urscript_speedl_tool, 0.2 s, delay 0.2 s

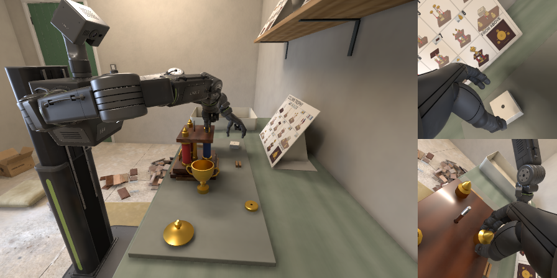R -7 246 728, 0 100 -1, 8 1 100, 19, tips 13 23 105, 20 55 105, 6 54 105, -8 34 54, -18 33 49. L 140 358 940, -2 100 -8, -97 0 23, 63, tips 12 -1 105, 20 -77 105, 5 -77 106, -8 -34 56, -18 -33 50. Base. Camera 440, 0 37 93, 100 0 0

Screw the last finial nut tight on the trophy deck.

speedl(in_tool([0.001, 0.002, 0.001, 0.00, 0.03, 1.87]), a=5) # right
rq_move(244) # right
set_thumb([0.002, 0.014, -0.004]) # right
set_index([-0.004, -0.012, -0.002]) # right
set_middle([0.001, -0.006, -0.001]) # right
set_ring([-0.005, 0.000, -0.005]) # right
set_little([0.004, 0.000, -0.007]) # right
speedl(in_tool([0.000, 0.000, 0.000, 0.00, 0.00, 0.00]), a=5) # left
rq_move(55) # left
set_thumb([0.000, 0.000, 0.000]) # left
set_index([0.000, 0.000, 0.000]) # left
set_middle([0.000, 0.000, 0.000]) # left
set_ring([0.000, 0.000, 0.000]) # left
set_little([0.000, 0.000, 0.000]) # left
set_base([0.000, 0.000, 0.00])
